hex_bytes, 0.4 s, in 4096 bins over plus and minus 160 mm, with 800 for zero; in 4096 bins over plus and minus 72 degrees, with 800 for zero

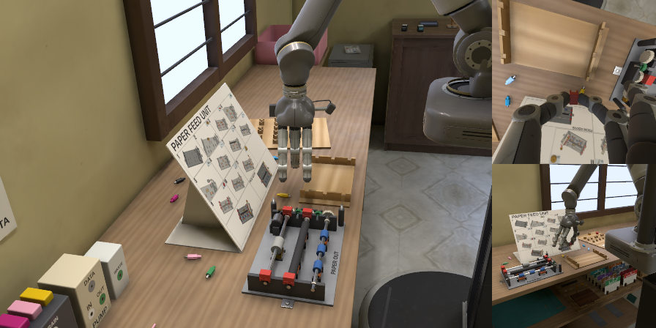R 98 581 1131, -1 100 -3, -9 -3 -100, 11, tips 0 -19 176, 30 97 176, 0 15 178, -30 95 176. Base. Camera 686, -3 46 89, 100 6 0

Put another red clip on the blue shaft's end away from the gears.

887DC484D7F7805846FFF800800800800800800800800800800800800800800800
